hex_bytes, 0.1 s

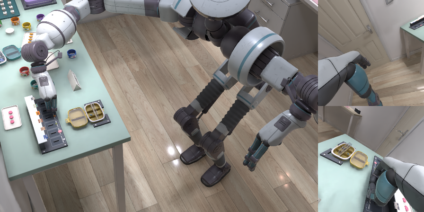R -411 1248 1093, 1 100 -3, 33 -3 -94, 0, tips 24 46 133, 27 68 135, 9 55 90. L 379 979 693, 0 100 0, 79 0 62, 119, tips 21 14 152, 30 -130 154, 6 -130 154. Base. Camera 2066, 3 74 67, 100 -4 0

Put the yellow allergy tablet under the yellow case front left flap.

84E7FC7CC800800800FFF800800800800800800800800800800800800800800800000800800800800800800800800800800800800
